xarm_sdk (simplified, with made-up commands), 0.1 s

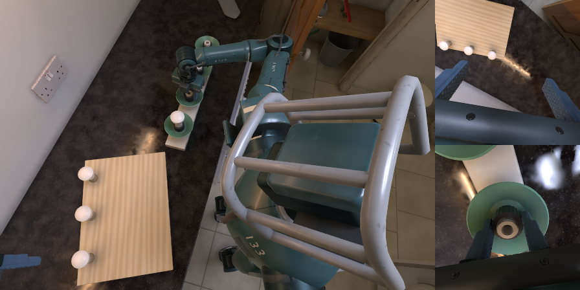R 213 -515 82, -1 -2 -100, -89 46 0, 40. L 447 102 545, 0 0 -100, 0 100 0, 110. Base. Camera 227 49 903, -11 -38 -92, -99 12 7
right.set_servo_cartesian([213.5, -515.3, 81.9, -179.9, -1.4, -117.3])
right.set_gripper_position(310)
left.set_servo_cartesian([447.3, 101.6, 545.5, -180.0, 0.0, -180.0])
left.set_gripper_position(850)
base.move(0.0, 0.0, 0.0)

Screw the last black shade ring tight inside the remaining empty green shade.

right.set_servo_cartesian([212.6, -514.6, 81.9, -179.2, -1.4, -131.4])
right.set_gripper_position(279)
left.set_servo_cartesian([446.9, 101.7, 545.8, -179.9, 0.1, -180.0])
base.move(-0.2, 0.1, 0.0)
